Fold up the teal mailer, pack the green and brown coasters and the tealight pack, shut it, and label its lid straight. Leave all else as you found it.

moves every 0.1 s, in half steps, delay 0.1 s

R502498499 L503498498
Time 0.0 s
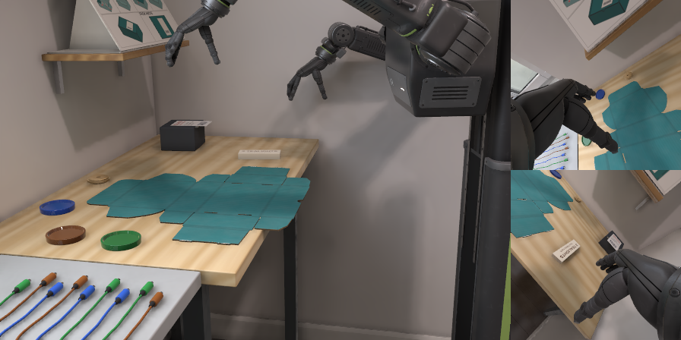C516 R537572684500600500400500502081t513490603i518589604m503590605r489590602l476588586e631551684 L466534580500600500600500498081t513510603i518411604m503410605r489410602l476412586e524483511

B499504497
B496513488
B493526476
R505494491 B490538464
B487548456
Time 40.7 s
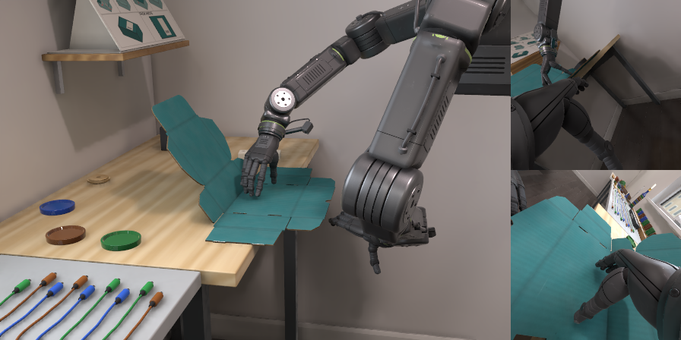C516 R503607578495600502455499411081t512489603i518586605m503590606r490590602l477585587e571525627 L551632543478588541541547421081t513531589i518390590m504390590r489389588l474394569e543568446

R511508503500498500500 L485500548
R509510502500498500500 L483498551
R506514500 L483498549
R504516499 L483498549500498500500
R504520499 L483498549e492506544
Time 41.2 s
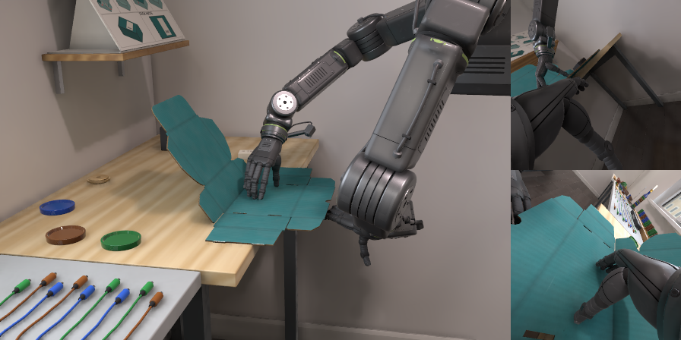C516 R505609579495600501457499410081t512489603i518588605m503590605r490590602l477585587e572527627 L547632553478589541541547422081t513531589i518390590m504390590r489389588l474394569e542570454

R504520499 L488500537e493504535
L493498519e495500518
L499480504495500497500e488494501
Rt501501501 L505452494485498492500e473484493
R502518499m501500502 L505432494475498486500e456476500
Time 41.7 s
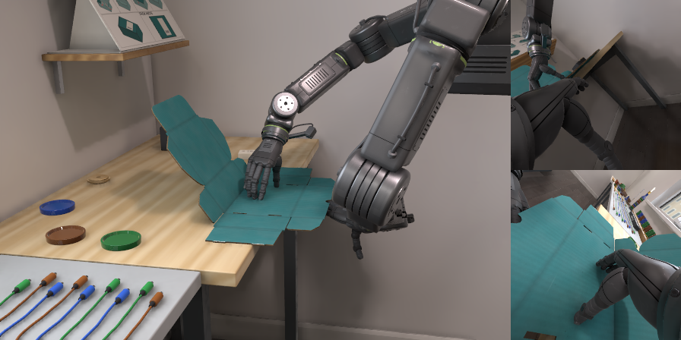C516 R505610579493600500457497410081t512488603i517588605m503590604r490590602l477585587e573528627 L545631560478589540542546422081t513531589i518390590m504390591r489389588l474394569e541571460

Rt502502501i501502499 L501426496468498482500e448470513
L496428501465496481500m500497499e447468526
L490430503465492481500m500497499e452470537
Rt501503501i500503499 L480430510470490482500l501500500e456472542
Ri500504499 L468430513475488484500m500501500r500498498l500498498e460472543
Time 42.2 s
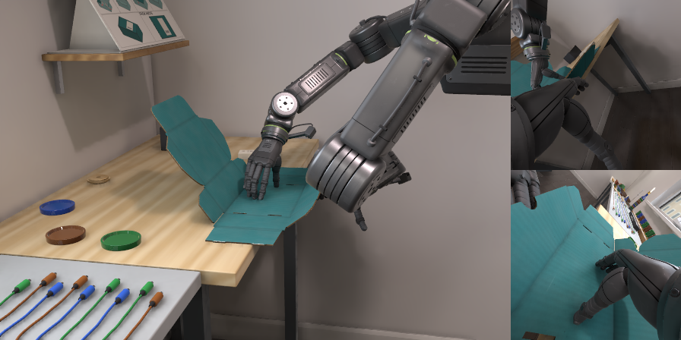C516 R504609579493600500457497410081t513488603i518587605m504589605r490590602l477585587e573528627 L545618559489598518550521416081t513531589i518390590m504389591r489391589l474396572e531565463

L449438519480490489500m500501500r500498498l499496495e460470536
Ri500501500 L433454519488494493500l498495494e462466526
Rm501500502 L426476519491496496500r500500501l498494493e466468518
Rt502503501 L429496514493498496500l498495493
L447504511r497496498l498495493
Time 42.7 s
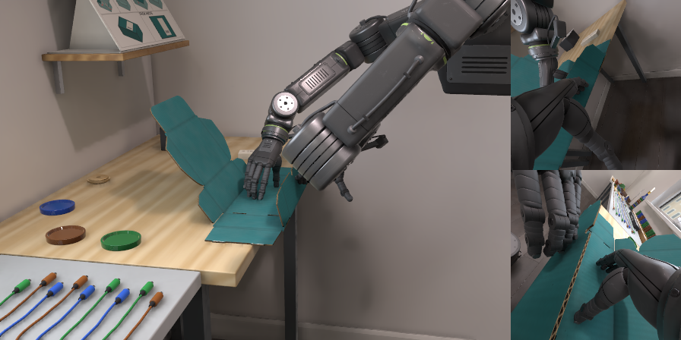C516 R505609579493600500457497410081t512489603i518590604m503590605r490590602l477586587e572528627 L536607562498600504556504417081t513531589i518390590m504389591r492392589l475398573e523559470

Ri500499500 L468504505498498499500r497493496l499497497
Rt502503501 L501500496501498502500r494492495l500499498
L530496489503498503500r492490494
L554502485507500504500r491491494l500500501
L565512481507500504500r494494496l500501501
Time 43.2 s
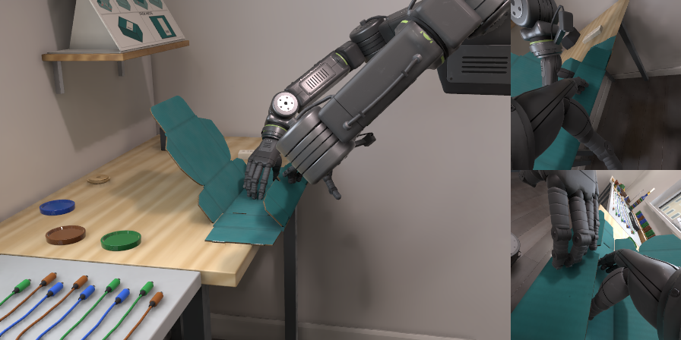C516 R504609579493600500457497410081t512489603i518589604m503590605r490590602l477586587e573528627 L532606563498600503556504417081t513531589i518390590m504389591r492390588l474395569e522558470

L561530480510504505500r496497498e530528483
L553544481512508507500r498500500l500500501e529524477
Rt502504501 L535540486510508505500r499501501l500500501
Rm501499501 L520524490r503504503
L507508496502502501500l500500499
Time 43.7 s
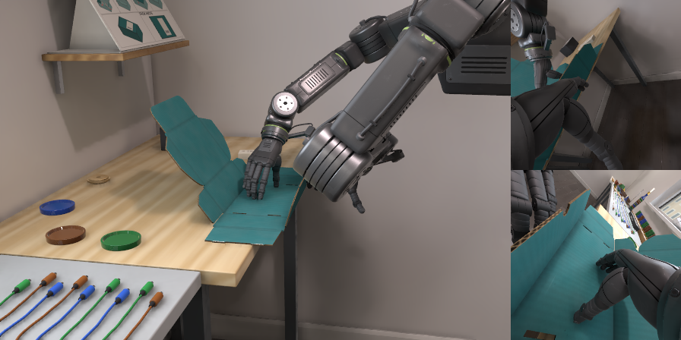C516 R504609579493600500457497410081t513489603i518589604m503590605r490590602l477586587e573528627 L544612559493599511553513416081t513531589i518390590m504389591r486385585l474395570e528563466

Lr503503502
hold
Rm501499502 L499500496t499499501i500501501m500501501r501502502l501502502
Rt502505501 L499496469t499494506i500507506m500507506r500507506l502506506
L500490427t500489509i500512509m500512509r500512509l501510510
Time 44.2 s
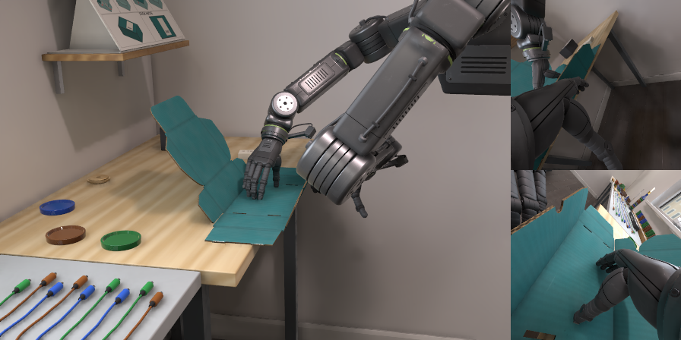C516 R504609579493600500457497410081t513489603i518589604m504590605r490590602l477587586e573528627 L545614559492599512552514416081t513531590i518391590m504390591r489389588l475398574e529564465

Rt502506501 L497484395497502505500t500489508i500512509m500512509r500513509l501512510e491472405
L489482381493506512500i500512508m500512508r500513508l500506505e489460397
L482484378492508515500t500496502i500510506m500511506r500511506l500505503e490450395
Rt502504500 L475484378490508515500t500496502m500506503r500505503e496444393
Rt501503500m501497501 L470496388492508515500t500494503m500504502r500503502e502442399
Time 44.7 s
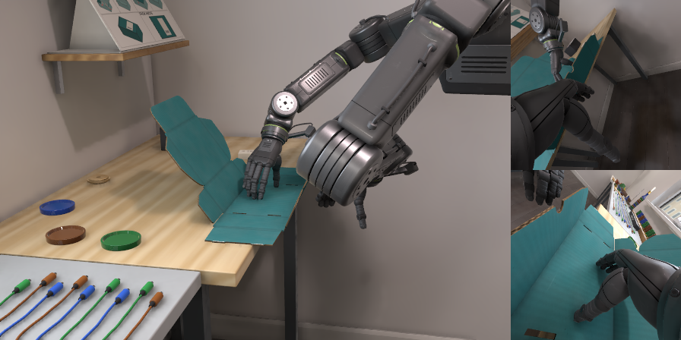C516 R504609579493600500457497410081t513490603i518589604m504591605r490590602l477587586e573528627 L543610536486599509548515413081t513518599i517408603m504408604r489408601l477411585e527557446

L463510400491506513500t500493504i500502501e507446415
Rt500506502i500499500m500496501 L469516430495504510500t500497501i500505502m500503501e506460442
Rt500522504i499490502m500492501 L483512463t500502498i501500500m500501500l500499500
Rt501540501i499481503m500487501 Lt500498501l500502501
Rt502547501i499479504m500487502 L498502499i500498499l500501501
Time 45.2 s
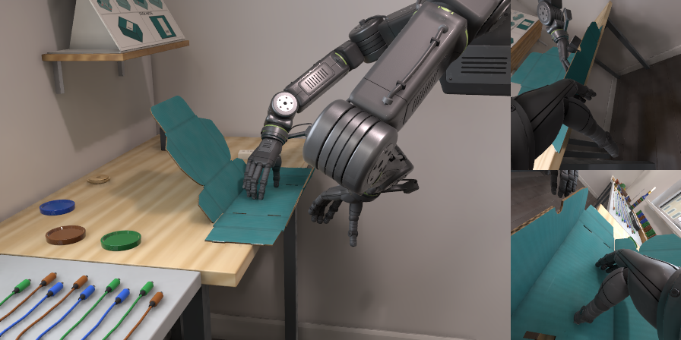C516 R504609579494600500457498410081t512489603i518584605m503590604r490590602l477587586e572528627 L537611519478597506543515411081t512514601i518413605m504411605r489410602l476411585e528547430

Rt502536503i500486503m501490502 L498500501
Rt502519502i500495501m500499501 Ll500499500
Rt502505501i500502500m500504500
Rt502499500i500504499m500505500
Rt502496500i500506499m500506500 L497500503
Rt502494499i501507498m500507500
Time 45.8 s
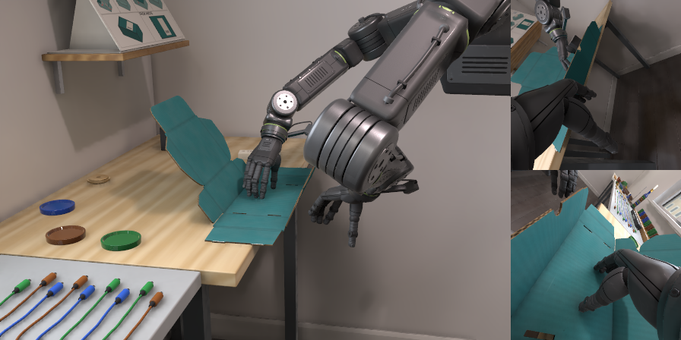C516 R504609579495600502457500410065t511503606i517579607m503581606r490590602l477587586e571527626 L537611519478597505544515411081t512511603i517414605m504411605r489410602l477412586e528547430

Rt502492499m500508500
Rt502492498i500504499
Rt502492498
Rt502493498
Ri500501500 L493498498
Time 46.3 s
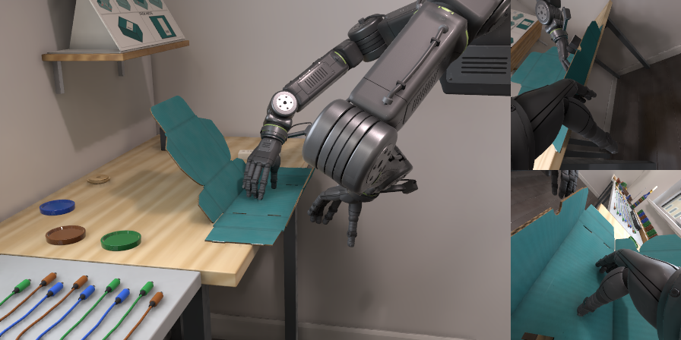C516 R504609578494600501457499410073t511498605i517587605m503580605r490590602l477587586e572528626 L537611519478597505544515411081t512511603i517414605m504411605r489410602l477413586e528547430

Rt502494499 L476494490
Rt502494499 L458488483
L446484478499502502500
Rm500509501 L441480482499504502500
L440480488498510501500
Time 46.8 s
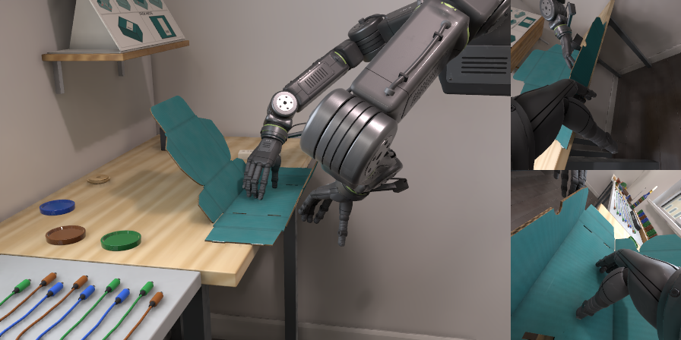C516 R504609578494600501457498410078t511494604i517587605m503581605r490590602l477587586e572528627 L531610516478597505543515411081t512511603i517414605m504411605r489410602l477413586e527543426

L439478497496514501500
L440478507496516501500
L440476517496518501500
L443476527496520501500
L446476538494524502500e457466533
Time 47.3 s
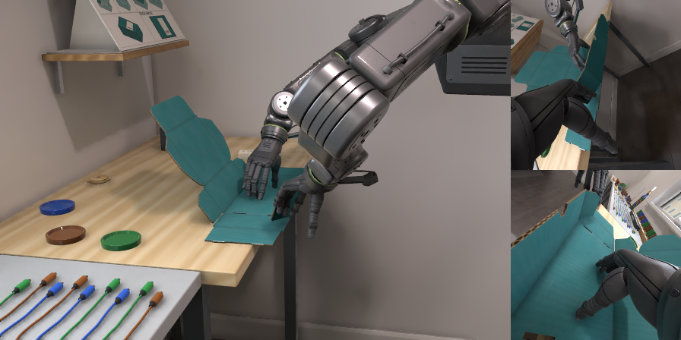C516 R504609578494600501457498410078t511494604i517587605m503581605r490590602l477587586e572528627 L518605516478597505533513407081t512511603i517414605m504411605r490410602l477413586e523534424

L456478556494526502500e447468553
L467480572493530504500m499498500e443472568
L487484579494532508500
L509490574493532512500
L528498561495530518500
